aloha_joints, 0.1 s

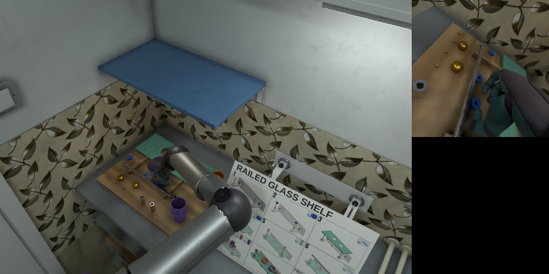R joints 14 79 66 82 -56 34 -30, 551 320 883, 0 0 -100, 17 99 0, 18, tips 17 24 107, 17 70 108, 6 44 74, -10 40 66, -21 39 59. Torso joints 741. Base. Camera 24 -288 1834, 59 44 -68, 60 -80 0
[0.245, 1.383, 1.149, 1.426, -0.978, 0.595, -0.528, 0.19, 0.017, 0.024, 0.107, 0.017, 0.070, 0.108, 0.006, 0.044, 0.074, -0.010, 0.040, 0.066, -0.021, 0.039, 0.059, 0.741, 0.000, 0.000, 0.000]

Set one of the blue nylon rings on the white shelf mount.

[0.241, 1.395, 1.140, 1.420, -0.982, 0.586, -0.533, 0.19, 0.017, 0.024, 0.106, 0.016, 0.070, 0.107, 0.006, 0.044, 0.074, -0.010, 0.040, 0.066, -0.022, 0.039, 0.060, 0.741, 0.000, 0.000, 0.000]
